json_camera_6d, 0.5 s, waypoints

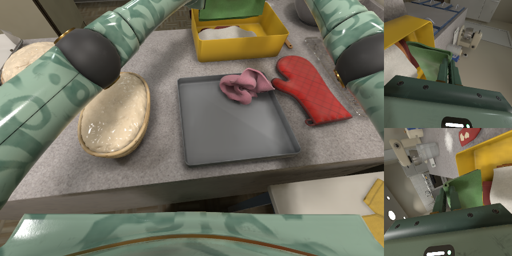R 250 -488 544, -2 -53 85, 1 85 53, 10. L 45 -460 524, 28 -60 75, 11 -75 -65, 4. Base. Head 0 60. Camera 416, 0 -50 -87
{"right": {"position": [0.250, -0.488, 0.544], "rotation": [1.000, -0.019, 0.006, 0.013, 0.847, 0.532], "gripper": 0.010}, "left": {"position": [0.045, -0.460, 0.524], "rotation": [-0.954, -0.260, 0.147, 0.106, -0.753, -0.649], "gripper": 0.004}, "base": [0.000, 0.000, 0.000], "head": [0.002, 1.049]}

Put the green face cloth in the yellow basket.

{"right": {"position": [0.250, -0.457, 0.582], "rotation": [1.000, -0.018, 0.007, 0.013, 0.889, 0.458], "gripper": 0.006}, "left": {"position": [0.047, -0.426, 0.555], "rotation": [-0.954, -0.260, 0.148, 0.120, -0.785, -0.608], "gripper": 0.002}, "base": [0.000, 0.000, 0.000], "head": [0.001, 1.048]}
